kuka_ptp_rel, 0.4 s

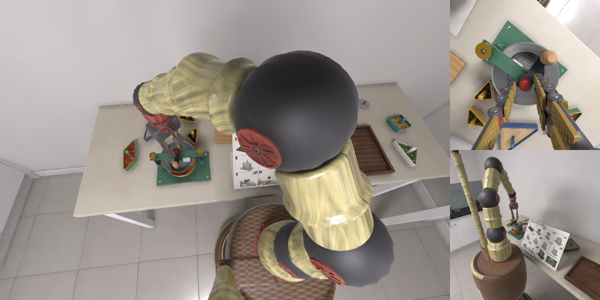R joints -45 3 29 98 0 50 2, 399 367 213, 1 1 -100, -69 73 0, 31. Torso joints 262. Camera 39 192 873, 46 -3 -89, -5 -100 0

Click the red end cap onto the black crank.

PTP_REL {A1 -0.28, A2 -0.29, A3 -0.42, A4 -0.15, A5 0.01, A6 0.87, A7 0.28}
